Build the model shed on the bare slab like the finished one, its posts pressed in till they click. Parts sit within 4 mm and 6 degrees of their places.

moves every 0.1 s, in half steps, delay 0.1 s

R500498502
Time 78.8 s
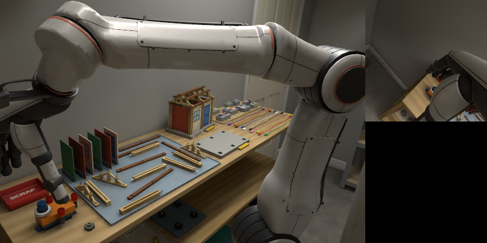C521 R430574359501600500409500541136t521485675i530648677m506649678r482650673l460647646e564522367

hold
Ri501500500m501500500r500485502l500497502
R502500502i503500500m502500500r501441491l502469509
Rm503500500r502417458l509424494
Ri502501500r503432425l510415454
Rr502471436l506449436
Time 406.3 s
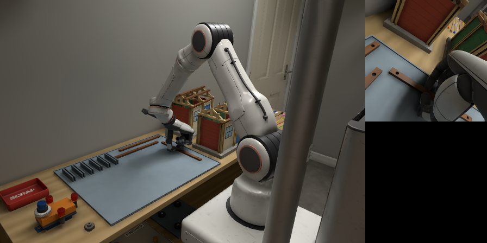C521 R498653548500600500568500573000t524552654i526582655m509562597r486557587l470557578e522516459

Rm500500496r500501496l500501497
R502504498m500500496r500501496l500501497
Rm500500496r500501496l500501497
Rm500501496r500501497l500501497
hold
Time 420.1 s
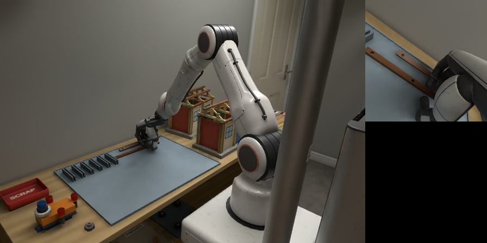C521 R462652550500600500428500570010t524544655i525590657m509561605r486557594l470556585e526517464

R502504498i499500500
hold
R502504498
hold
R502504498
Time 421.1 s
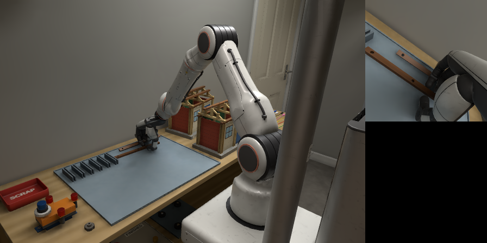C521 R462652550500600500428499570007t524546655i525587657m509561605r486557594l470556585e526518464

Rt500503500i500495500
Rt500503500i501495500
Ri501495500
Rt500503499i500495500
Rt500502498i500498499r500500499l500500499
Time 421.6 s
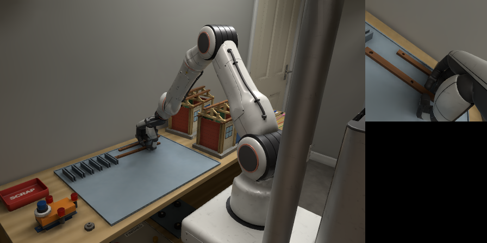C521 R462653550500600500428500570000t524550655i526582656m509561605r486557594l470556585e526518464

Rt501507496i501493496m500500496r500500496l500500497
Rt502512494i502488494m500499495l501500496
Rt502513494i502488494m500500495r500500496l501501496
Rt502513494i503487494m500500495r500500496l501501496
Rt502514494m500500495r500500496l501501496
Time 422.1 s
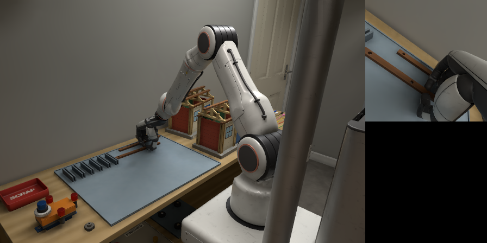C521 R462653550500600500428500570000t525551654i527581655m509561598r486557588l470557579e526518464

Ri502487494m500500496r500501496
Rm500500496r500501496l500501497
R502498498m500500496r500501496l500501497
hold
Rm500501497r499501497l500501497
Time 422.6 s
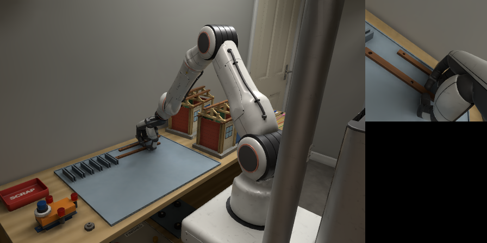C521 R462653550500600500428500570000t524551654i526581656m509561592r486558582l470558574e526518464

R502492498
R502480498
R502460500m500502499r500502499l500501499
R506442499
R514424502
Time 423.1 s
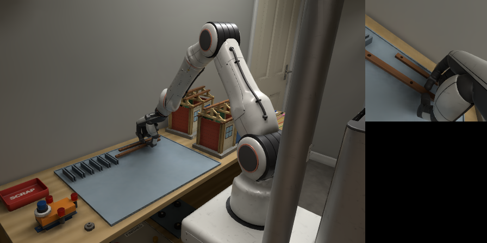C521 R462645550500600500428500570000t524551654i526581656m509564589r486560580l469560572e528514461

R527408506
R546396509498498500500
R565394514
R582400517498498498500
R593408521498496498500
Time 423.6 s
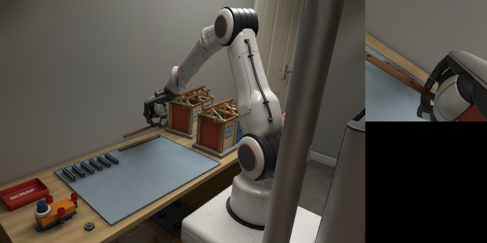C521 R476619553500600500428500569000t524551654i526581656m509564589r486560580l469560572e539504450

R603418524
R609426525
R613436524498498498500
R620442527500496498500
R624448529
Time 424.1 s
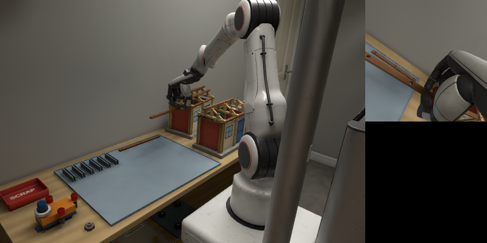C521 R506600559500600501426499567000t524551654i526581656m509564589r486560580l469560572e550500445

R622456527
R624462529
R626468528
R630474528
R624480527
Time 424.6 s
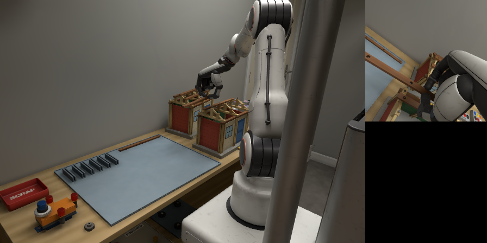C521 R543590567500600500425499567000t524551654i526581656m509564589r486560580l469560572e559501447

R620486527
R609496525
R590506520
R571514515
R542520507
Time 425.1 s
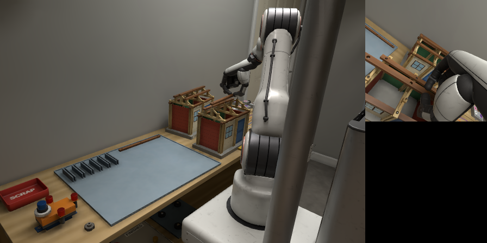C521 R568591572500600500425500567000t524551654i526581656m509564589r486560580l469560572e569506455

R518520501
R506514499
hold
R500500498
hold
hold
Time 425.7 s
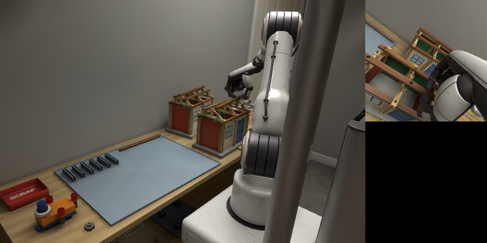C521 R570594573500600500425500567000t524551654i526581656m509564589r486560580l469560572e570507457

hold
hold
R497498496
hold
R497498496
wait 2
R499498496498498500500
R500506498496498503500
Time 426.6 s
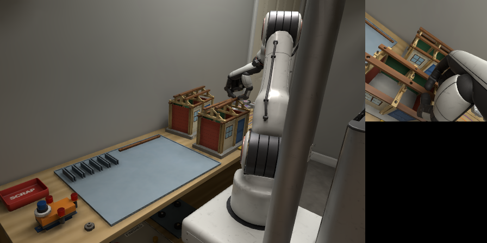C521 R569594572500600500425500566000t524551654i526581656m509564589r486560580l469560572e570507457

R500512500495498505500
R500514500495498507500
R502514498495498505500
R501512496496500503500
R500506498
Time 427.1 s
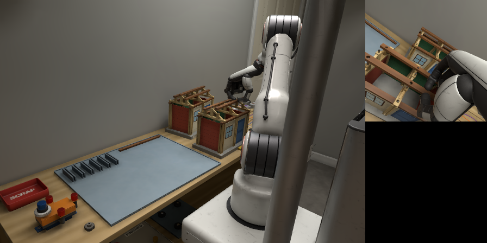C521 R570597572496600495424500565000t524551654i526581656m509564589r486560580l469560572e571510461

R498502498
hold
hold
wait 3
R501502496
R501506496
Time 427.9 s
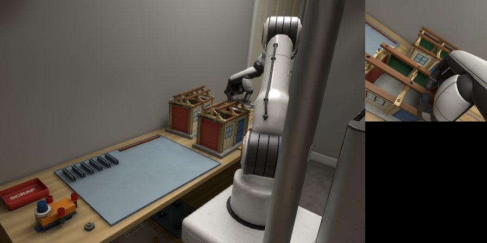C521 R569599572496600495424500565000t524551654i526581656m509564589r486560580l469560572e571510461

R500508498
R500510498
R500510498
R499508496
R499508496
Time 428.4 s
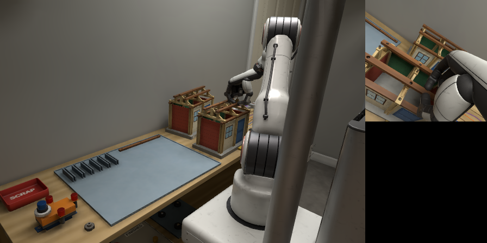C521 R570601572496600495424500565000t524551654i526581656m509564589r486560580l469560572e572511462

R500506498
hold
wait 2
Rt501507497i501492496
Rt500501500i500499500
Rt500499500i500501500
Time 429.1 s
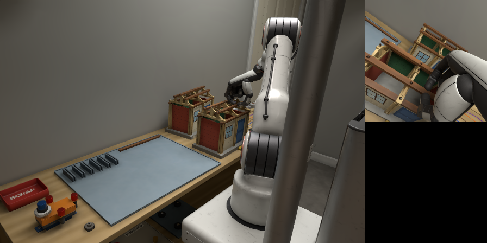C521 R570602572496600495424500565000t524551654i526581656m509564589r486560580l469560572e572511462

Rt500498500i500502500
Rt500498500i500502500
Rt500497500i500503500
R497498496t500494500i499506500m500499505r500498503l500499502
Rt500495500m500498510r500498509l501497508
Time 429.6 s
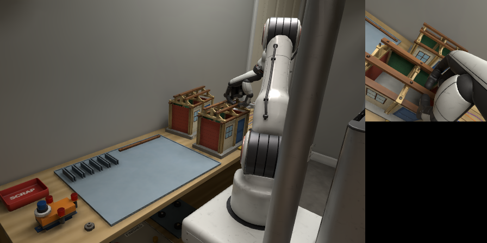C521 R570603572496600495424500565007t524547654i525586656m509564591r486559580l469559572e572511462

Rm500497511r500498508l501498505
Rm499500508l501498507
R500496498m499500503r500500503l501499506
R500494498m500500503r500500503l501499505
R500490498m500500503r500500503
